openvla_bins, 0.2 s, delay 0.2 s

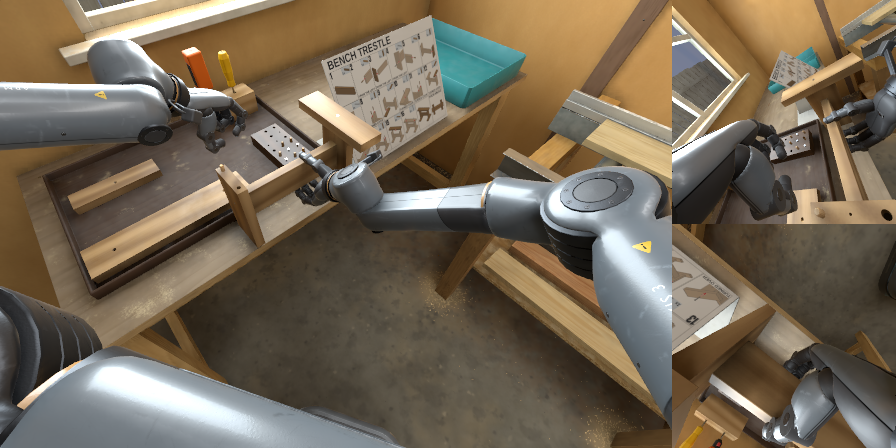R -72 -130 741, -65 -60 47, 1 60 80, 63, tips 17 7 124, 27 87 125, 6 87 124, -16 88 121. L -221 -169 626, 2 55 84, -42 77 -49, 10, tips 18 -30 108, 26 -69 109, 6 -44 75, -13 -40 66. Base. Camera 1465, 0 -60 -80

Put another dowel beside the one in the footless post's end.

128 128 128 128 128 128 129 128 128 128 128 128 128 128 128 128 128 128 128 139 119 164 126 118 117 18 128 129 127 127 129 127 128 128 128 128 128 128 128 128 128
